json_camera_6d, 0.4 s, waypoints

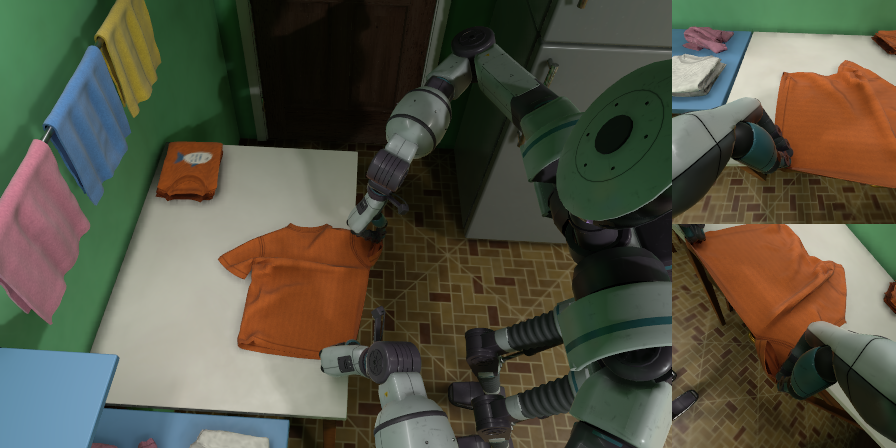R 116 34 1395, 40 47 79, -90 39 22, 0, tips 19 48 153, 27 61 154, 6 61 155. L 21 304 1205, 11 8 99, 95 -30 -8, 0, tips 19 -49 154, 30 -60 154, 6 -63 156. Base. Camera 1963, 1 -59 -81
{"right": {"position": [0.116, 0.034, 1.395], "rotation": [0.202, 0.794, -0.573, -0.895, 0.387, 0.221], "gripper": 0.000, "thumb": [0.019, 0.048, 0.153], "index": [0.027, 0.061, 0.154], "middle": [0.006, 0.061, 0.155]}, "left": {"position": [0.021, 0.304, 1.205], "rotation": [-0.292, -0.950, 0.115, 0.950, -0.302, -0.082], "gripper": 0.000, "thumb": [0.019, -0.049, 0.154], "index": [0.030, -0.060, 0.154], "middle": [0.006, -0.063, 0.156]}, "base": [0.000, 0.000, 0.000]}

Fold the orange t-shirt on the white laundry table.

{"right": {"position": [0.116, 0.020, 1.369], "rotation": [0.202, 0.795, -0.572, -0.895, 0.387, 0.221], "gripper": 0.000, "thumb": [0.025, 0.078, 0.142], "index": [0.029, 0.042, 0.146], "middle": [0.007, 0.052, 0.150]}, "left": {"position": [0.023, 0.300, 1.199], "rotation": [-0.291, -0.950, 0.115, 0.950, -0.301, -0.083], "gripper": 0.000, "thumb": [0.022, -0.065, 0.149], "index": [0.029, -0.052, 0.152], "middle": [0.006, -0.056, 0.153]}, "base": [0.000, 0.000, 0.000]}
